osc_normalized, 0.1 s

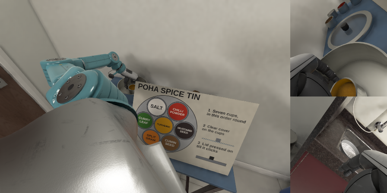R 415 -500 1000, 0 -1 -100, 67 -74 0, 96, tips 15 -12 123, 21 106 124, 4 106 125. L 234 655 892, 0 0 -100, -96 28 0, 39, tips 14 -10 124, 15 -83 125, 6 -45 63. Base. Head 68 45. Camera 87 75 1398, 26 66 -71, 93 -37 0

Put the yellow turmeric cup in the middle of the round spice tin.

[0.000, 0.000, 0.000, 0.000, 0.000, 0.000, -1.00, 0.000, 0.000, 0.000, 0.000, 0.000, 0.000, 0.000, 0.000, 0.000, -0.002, -0.006, 0.076, 0.000, 0.000, -0.007, 0.14, 0.000, 0.000, 0.000, 0.000, 0.000, 0.000, 0.000, 0.000, 0.014, 0.000, 0.000, 0.000, 0.000, 0.000]
